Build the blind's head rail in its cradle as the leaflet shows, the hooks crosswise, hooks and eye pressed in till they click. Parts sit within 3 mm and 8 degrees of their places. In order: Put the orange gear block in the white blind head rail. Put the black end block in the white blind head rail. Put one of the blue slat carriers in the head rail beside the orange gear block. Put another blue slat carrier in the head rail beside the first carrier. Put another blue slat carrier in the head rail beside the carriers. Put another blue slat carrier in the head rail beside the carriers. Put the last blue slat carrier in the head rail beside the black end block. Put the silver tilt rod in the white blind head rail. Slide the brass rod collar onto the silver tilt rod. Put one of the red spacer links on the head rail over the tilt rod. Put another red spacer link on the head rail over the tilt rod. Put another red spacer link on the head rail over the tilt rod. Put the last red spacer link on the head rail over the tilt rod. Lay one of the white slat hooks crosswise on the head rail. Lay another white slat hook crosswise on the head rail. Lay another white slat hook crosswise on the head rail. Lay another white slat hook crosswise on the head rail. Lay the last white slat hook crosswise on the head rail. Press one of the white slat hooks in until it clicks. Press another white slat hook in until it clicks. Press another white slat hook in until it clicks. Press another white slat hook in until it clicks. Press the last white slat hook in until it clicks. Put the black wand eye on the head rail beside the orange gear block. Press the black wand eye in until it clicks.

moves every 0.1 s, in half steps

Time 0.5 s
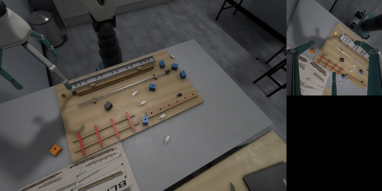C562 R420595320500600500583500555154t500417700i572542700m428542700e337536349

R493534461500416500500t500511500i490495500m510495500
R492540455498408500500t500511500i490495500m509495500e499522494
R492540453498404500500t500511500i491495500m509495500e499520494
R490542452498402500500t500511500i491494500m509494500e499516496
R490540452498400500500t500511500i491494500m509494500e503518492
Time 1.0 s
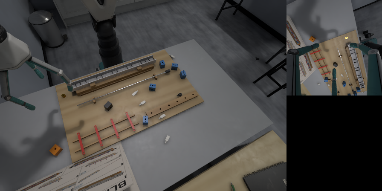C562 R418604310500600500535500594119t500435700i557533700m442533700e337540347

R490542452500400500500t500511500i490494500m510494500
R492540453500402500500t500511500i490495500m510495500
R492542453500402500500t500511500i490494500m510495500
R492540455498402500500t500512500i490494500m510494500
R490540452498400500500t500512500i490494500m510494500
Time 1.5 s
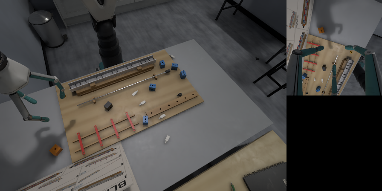C562 R416612300500600501470499595083t500454700i542524700m458524700e339543345

R492540453498400500500t500512500i490494500m510494500e507512491
R492542453498400500500t500512500i489494500m510494500
R492542453498402500500t500512500i489494500m511494500
R492540453498402500500t500512500i489494500m511494500
R490540452500400500500t500506500i495497500m510494500
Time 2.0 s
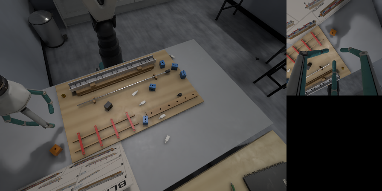C562 R414621290500600500417500556044t500473700i525515700m474515700e341546342

R490540452500400500500t500504500i495497500m505497500
R492540453500400500500t500504499i495497499m504498499e516514486
R490540452498402500500t500512497i486492496m511493496e516514486
R492540455498402500500t500499500i499499500m501499500e518514484
R492540455498404500500t500496501e518516484
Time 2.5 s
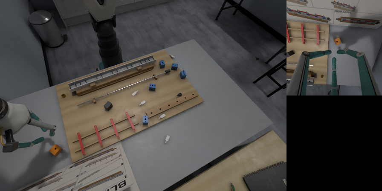C562 R412629281500600500400500493027t500479699i517510698m483510698e344549339

R493536461500416500500
R494526467500432500500
R497516479498452500500m499501500
hold
hold
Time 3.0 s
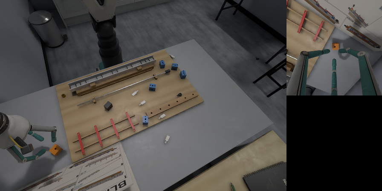C562 R411634275500600500410500456036t500476700i521512700m479512700e347551337

hold
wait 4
R501496504
R501494506
hold
hold
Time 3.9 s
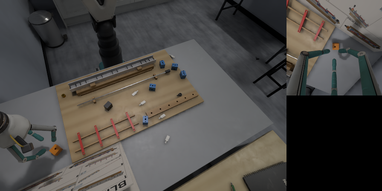C562 R411634275500600499411500455036t500476700i521512700m479512700e346551337

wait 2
R508512497
R515528490
R520542486502498500500
R520548488
R515546492
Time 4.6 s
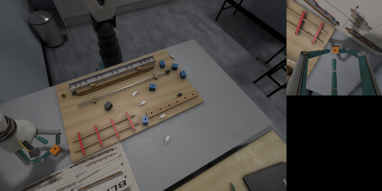C562 R413639273500600500411500455036t500476700i521512700m479512700e350552335

R508542497
R504528501
hold
hold
hold
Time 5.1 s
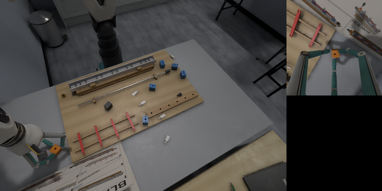C562 R414645273500600500411500454035t500476700i520512699m479512700e351554334

Rt500503500i498499500m502498500
R499502504t500505500i497498501m504497500
Rt500505500m504497500
R499502504t500505500i497498501m505498500
Rt500505500i496498500m505498500
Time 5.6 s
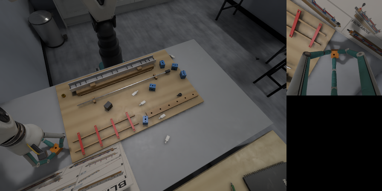C562 R414645273500600500411500454025t500483700i517510699m483509700e351554334

Rt500505500i496498500m501500500
Rt500505500i496498500
Rt500500499i497498501
Rt500499500i497498501
hold
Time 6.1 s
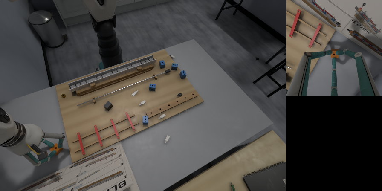C562 R414645273500600500411500454018t500485699i511506699m484509700e351554334

Ri497498501
Ri497498501
hold
Rt500505498i498499499m505497498
Rt500509497i493496497m511494497
Rt500513495i488493494m516491494
R501496504t500510497i490494496m513492495
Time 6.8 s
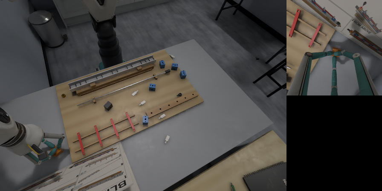C562 R414645273500600500411500454001t500492697i503502696m492505697e351555334

R503474504t500503500i497498499m504498499
R509452511500502500500t500500501i501500501m499501501
R528446534502506500500t500498502i502501503m499501503e502478502
R551452563504510501500t500501502e506474501
R574466588506512501500i499499502m501499502
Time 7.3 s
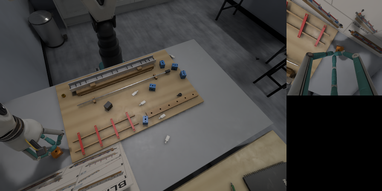C562 R417639276500600501410500456003t500491699i505503699m492505699e351552334

R563478575t500504500i498498500m504498500
Rt500505500m504498500
R516494520m505497500
R503496506500502500500t500504498i495497498m505497498
R501496504t500506497i492495497m507496497
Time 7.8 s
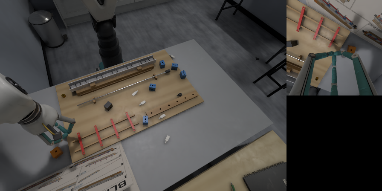C562 R425636285500600503408501460000t500494700i505503700m494503700e353550334

hold
hold
R498498500500516500500
R495498495500536502500t500501499i497498498m503499498
R489500489500562502500t500489500i509504499m492505499
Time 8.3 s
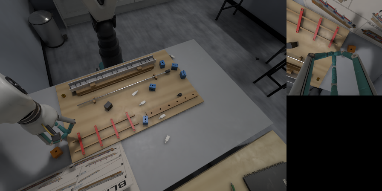C562 R425636285500600503406501466000t500494699i504503700m494503700e353550334

R488500484498580502500t500479500i519511500m482510500
R486502482498594502500t500478500i521512500m481511500
R484500480498600502500e500498500
R484500480498602502500m495503500
R484500480498604502500
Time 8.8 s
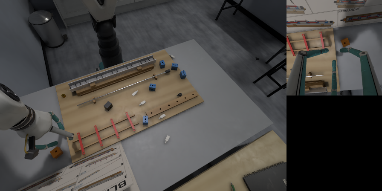C562 R422637281500600502403500526046t500470699i526515699m475514699e352549334

R482502480498604504500
R482502480498604502500
R482502480500604502500e502502498
R484502480500604502500e502498500
R485500478500604502500e506498497
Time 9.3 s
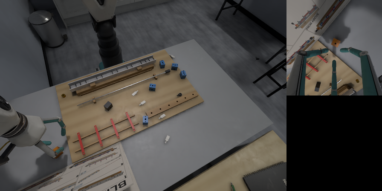C562 R418638277500600502443499582047t500470699i526515699m474515699e352549334

R484500480498604502500e507500495
R485500478498604502500e504498499
R482500480498604502500
R484500480498604502500
R484502480498604502500
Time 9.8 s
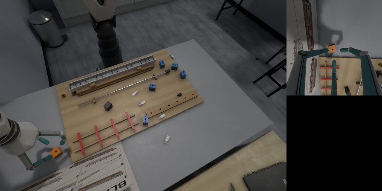C562 R415638272500600501510499600047t500470699i526515699m474515699e353548334

R484502480498602502500
R484500480498598500500
R488498486498584500500
R489500489500566500500
R495498493500542500500
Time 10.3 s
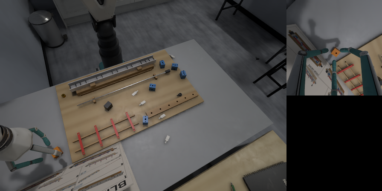C562 R412639268500600500566500575047t500470699i526515699m474515699e353549334

hold
hold
hold
hold
R501510504
R501524504e507506495
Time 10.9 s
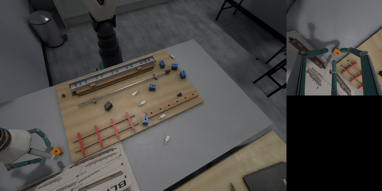C562 R412639267500600500573500569047t500470699i526515699m474515699e353549333

R501536504
R502540502
R502538502e505528493
R501536504e503536492
R501526504
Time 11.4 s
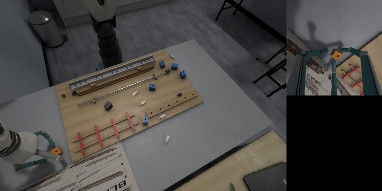C562 R412647267500600500573500569047t500470699i526515699m474515699e354552333

hold
hold
hold
hold
Rt500504500i497498500m504498500
hold
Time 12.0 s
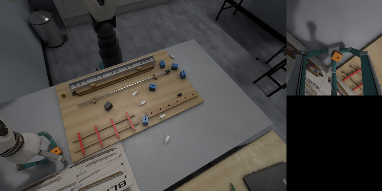C562 R412649268500600500573500569046t500471699i526515699m475514699e354554332

Rt500504500i496498500m504498500
Rt500504500i497498500m504498500
Rt500504500i497498500m504498500
Rt500504500i497498500m504498500
Rt500504500i501501500m501500500
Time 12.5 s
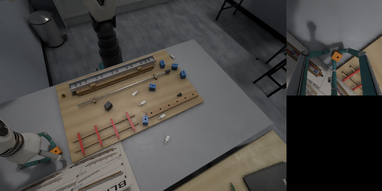C562 R412649268500600500573500569033t500478699i521512699m481511700e354554332

Rt500504500i501501500m500501500
Rt500504500m500501500
Rt500504500
Rt500504500
Rt500504500
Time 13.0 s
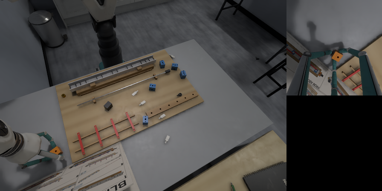C562 R412649268500600500573500569030t500484699i523513699m480512700e354554332

Rt500504500
Rt500504500
Rt500504500
Rt500504500
Rt500504500
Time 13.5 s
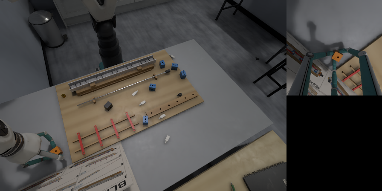C562 R412649268500600500573500569026t500491699i523513699m480512700e354554332

Rt500504500
Rt500504500
Rt500504500
Rt500502499i495497499m506496498
Rt500505497i490494497m511493496
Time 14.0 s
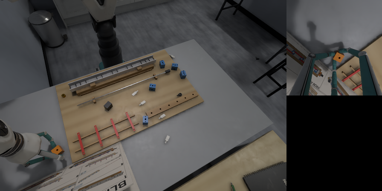C562 R412649268500600500573500569022t500496699i522512699m481512699e354554332

hold
Rt500505498i491496498m509496498
R500490502
R500476502i491497498
R500464502m510496497
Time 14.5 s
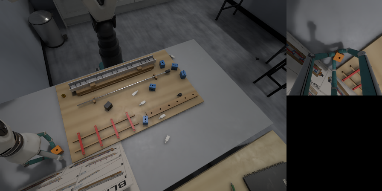C562 R412648268500600500573500569019t500497698i521511699m482510699e354554333

R502454502i490496497
R501454504t500505498m511495496
R501454504
R501462504
Ri489495497
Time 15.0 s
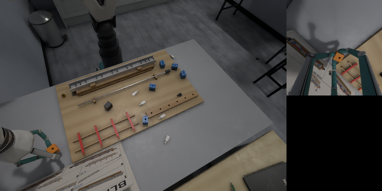C562 R412640268500600500573500569018t500497698i521511699m482510699e353551333

Rm512495497
R500494502
Rt500506498i488495496m512495496
hold
Rm513494496
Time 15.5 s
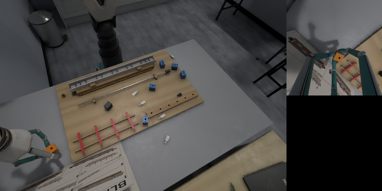C562 R412639268500600500573500569018t500497698i521511699m482510699e353551333

R501496506502492498500i488495497
R503496510504478497500
R506496517511458491500
R507496523516438484500
R509496527519424478500
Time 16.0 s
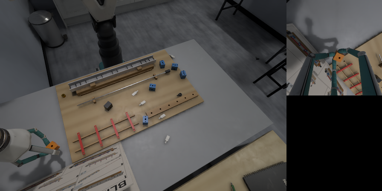C562 R413639270503600505559494580018t500497698i521511699m482510699e353552333

R510496532520414472500
R512496534518412468500
R512496534516410466500e507524495
R512496534513410461500
R512496534511412457500
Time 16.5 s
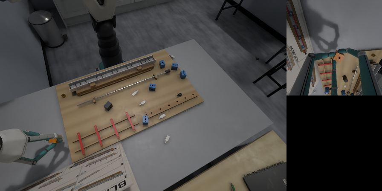C562 R416639277516596523502476597018t500497698i521511699m482510699e352557333

R512496534510412455500
R512498534508414451500
R512498534505416448500
R512498534503418444500
R510498534499422441500
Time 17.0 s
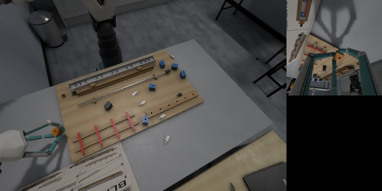C562 R419638284528587540442482579018t500497698i521511699m482510699e353563332

R512498534498422439500t500505498i487495496m514494495
R512498536496426435500
R512500536496428433500e517536492
R512500536495430431500
R512500534491432428500
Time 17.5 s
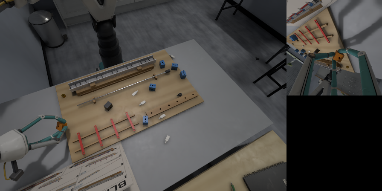C562 R422638291538574556410517540018t500497698i521511699m483510699e355570331

R514498536489436426500
R514500536487440424500
R512500536488442422500
R512502536486446420500
R514502536485450415500
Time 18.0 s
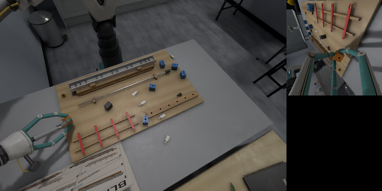C562 R425637298546557568422563500018t500497698i521511699m483510699e357578331

R513502538483454415500
R513502538483458415500
R512502534484464421500
R510512530486472434500
R505528521492482455500
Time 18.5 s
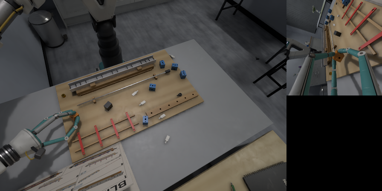C562 R427637305552538576469592475018t500497698i521511699m483510699e358587333

R502534512495490475500
hold
R501510504
hold
hold
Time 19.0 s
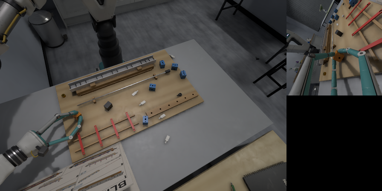C562 R428641306553534578481594472018t500497698i521511699m483510699e360591333

R501498504
hold
R501498504498500500500t500502499i493497498m507497498
Rt500501500i500500501m500500501
Rt500499500i501501500m499500500
Rt500498500i501501500m499501500
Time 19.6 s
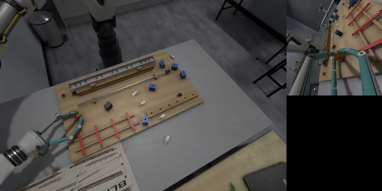C562 R428641306553534577481594472021t500496698i522511699m481510700e360591333

Rt500497500i501501499m499501499
Rt500497500i502501500m498501500
Rt500486501i507505500m493504500
Rt500477501i512508500m488507500
Rt500477501i512508500m488507500
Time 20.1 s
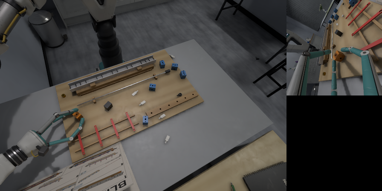C562 R428641306553534577481594472049t500476699i532518699m471516699e360591333

Ri507504500m494504500
Ri501501500m499501500
Rt500498500i498499500m502499500
Ri497498500m503498500
Ri496498500
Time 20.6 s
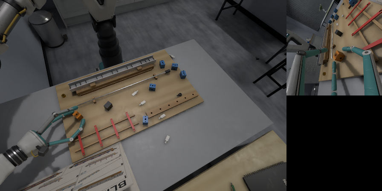C562 R428641306553534577481594472058t500467699i534519699m470517699e360591333

Ri496498500
Ri496498500m501500500
hold
hold
R496476498
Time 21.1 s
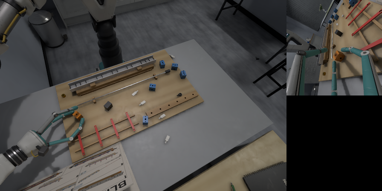C562 R428641306553534577481594472055t500467699i529517699m471517699e360591333

R493456491
R490438487e503474490
R490438487
R493454491
R496472498
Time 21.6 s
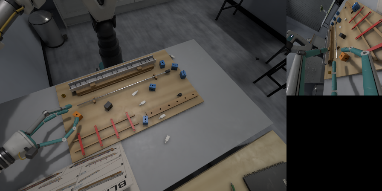C562 R426632303553534577481594471055t500467699i529517699m471517699e359586332

hold
hold
hold
hold
R503494506490502513500t500505500i496498500m504498500
R505490511480506528500i492495500
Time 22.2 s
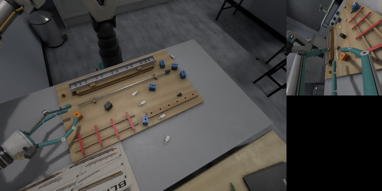C562 R426631303552537577478593470050t500469699i527516699m473516699e359585332

R504484515466512548500t500505500i496498500m504498500
R506482519456518563500t500504500i496498500m504497500
R507482521447524570500t500504500m504497500
R509482523440528573500t500501500i498499500m502499500
R511484526437532571500t500506498i492495498m507496498e448428530
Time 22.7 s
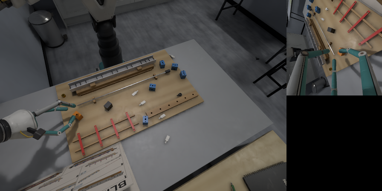C562 R426631305536577553438562451038t500475699i522513699m478513699e346572337

R513484528435534568500t500501500i499500500m501499500e463434523
R513488528434536562500t500504499i496497499m506497499
R513490528434536556500t500498501i503502501m497502501
R509492521442532545500
R508492517453526534500i503502501
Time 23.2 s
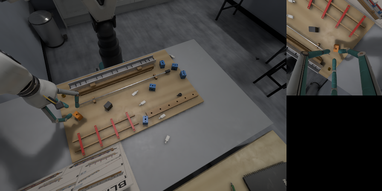C562 R426631307507599509412510453034t500476699i520512699m479512699e341561340

R505494511471518523500
hold
hold
hold
hold
hold
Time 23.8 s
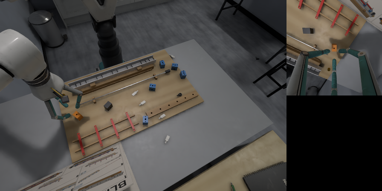C562 R426631307499600500409500458036t500476699i521512699m479512699e343559339

R506514499
R510528497
R513544496
R513548496498502500500
R508546499
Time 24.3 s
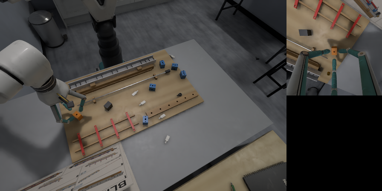C562 R427638306499600500409500459036t500476699i521512699m479512699e345560337

R506540501
R502526502
R502514502
hold
hold
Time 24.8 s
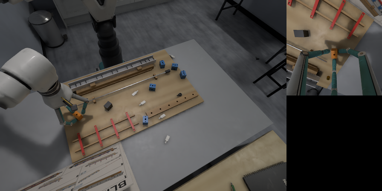C562 R428642306500600500409499459036t500476699i521512699m479512699e345562337

hold
Rt500502500i498499500m502499500
Rt500504500i496498500m504498500
hold
Rt500504500i497498500m503498500
Rt500504500i497498500m503498500
Rt500504500i497498500m503498500
Rt500500501i499499500m500499500
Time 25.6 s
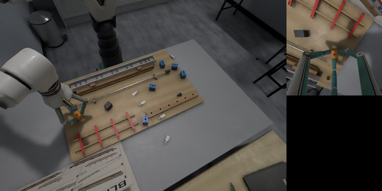C562 R428642306500600500409500459025t500482700i517510700m483510700e345562337

Rt500504499i494496498m506497498
Rt500508497i489493496m511494496
Rt500511496i486492495m514492495
R501494504
R501476504i487492495m511493496
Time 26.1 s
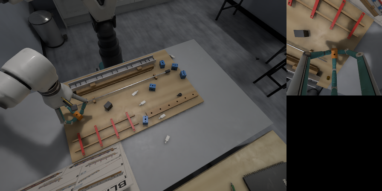C562 R428642306500600500409500459022t500483699i515510699m485509699e345562337

R507456509
R525448525502504500500e515480492
R550452549502508500500i488491495e533476482
R575464574504512502500
R591474590506516503500
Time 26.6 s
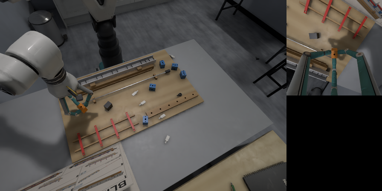C562 R436634313499600501407500463022t500483699i515509699m485509699e349559335

R602482600505518505500
R606484602505520505500
R606484604505518505500
R606484606506518503500e605486463
R606484606506518503500
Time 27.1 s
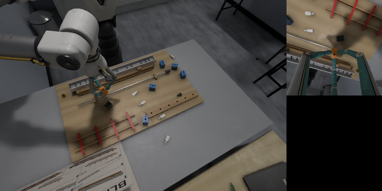C562 R456631333497600505403498475022t500483699i515509699m485509699e368556326

R606486604506520503500
R606484604506520503500
R606484604503518504500
R606484604503518504500
R608486604503518504500e633488497
